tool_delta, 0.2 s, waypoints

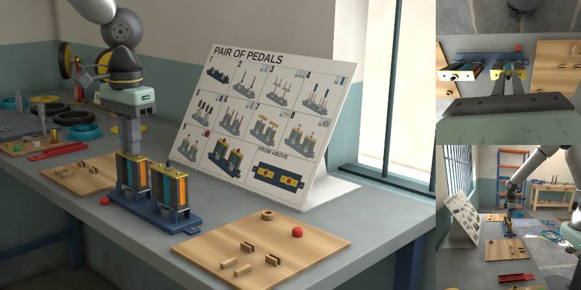R -172 322 1004, 0 100 1, -72 0 70, 15. Camera 1196, 0 30 95, 100 1 0

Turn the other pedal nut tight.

R500500500500500500492
